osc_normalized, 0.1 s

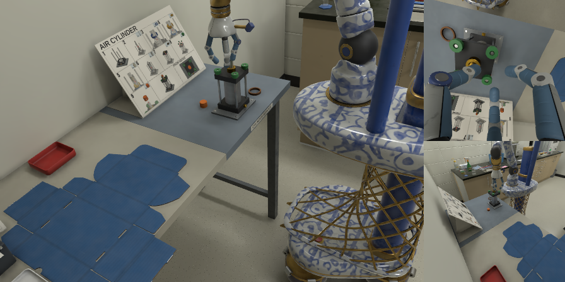R 427 181 1032, 0 0 -100, 29 96 0, 43, tips 0 -33 147, 24 14 147, -25 14 147. Base. Camera -215 1106 1580, 49 -62 -61, -82 -56 -10

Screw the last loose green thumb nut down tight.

[-0.018, -0.009, 0.000, -0.005, 0.001, 0.109, 0.50, 0.000, 0.006, 0.000, -0.008, -0.002, 0.000, 0.013, -0.009, 0.000, 0.000, 0.000, 0.000]
